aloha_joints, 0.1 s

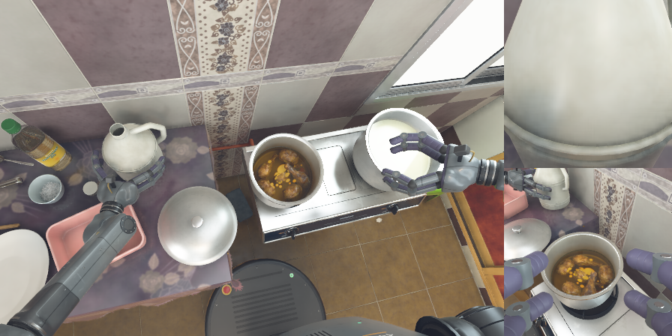R joints -33 43 46 126 -75 79 -143, 460 -296 1139, 46 70 -54, 83 -55 0, 72, tips 22 -46 176, 22 45 176, -22 45 176, -22 -45 176. L joints 69 83 -109 109 120 23 50, 676 416 878, 91 -24 -34, -25 -97 0, 151, tips 22 104 166, 22 -102 167, -22 -100 169, -22 101 168. Torso joints 694. Camera 283 193 1820, 30 -16 -94, -20 -97 11
[1.209, 1.443, -1.907, 1.899, 2.102, 0.397, 0.872, 1.00, 0.022, 0.104, 0.166, 0.022, -0.102, 0.167, -0.022, -0.100, 0.169, -0.022, 0.101, 0.168, -0.567, 0.751, 0.796, 2.199, -1.307, 1.370, -2.494, 0.47, 0.022, -0.046, 0.176, 0.022, 0.045, 0.176, -0.022, 0.045, 0.176, -0.022, -0.045, 0.176, 0.694]

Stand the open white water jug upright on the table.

[1.200, 1.544, -1.900, 1.988, 2.061, 0.383, 0.866, 1.00, 0.022, 0.111, 0.160, 0.022, -0.110, 0.161, -0.022, -0.110, 0.162, -0.022, 0.111, 0.161, -0.568, 0.750, 0.798, 2.200, -1.307, 1.371, -2.495, 0.48, 0.022, -0.046, 0.176, 0.022, 0.045, 0.176, -0.022, 0.046, 0.176, -0.022, -0.046, 0.176, 0.694]
